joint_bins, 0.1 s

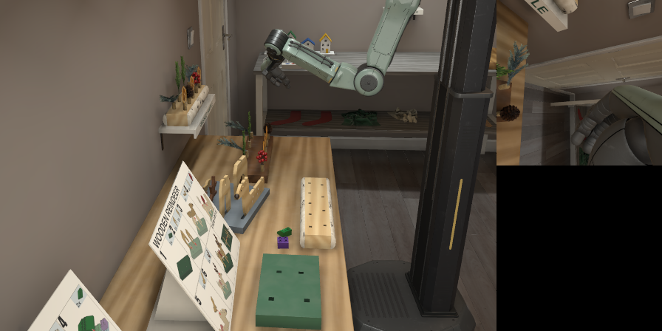R joints 11 10 107 -51 -101 11, 478 -252 288, -49 -37 -79, 61 -80 -1, 34, tips 20 30 149, 27 82 150, 5 83 150, -16 83 145. Torso joints 822. Base. Camera 528 1762 834, 4 -91 -41, -100 -4 -2

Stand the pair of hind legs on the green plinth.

128 128 128 128 128 128 74 128 128 128 128 128 128 128 128 128 128 128 128 128 117 128 138
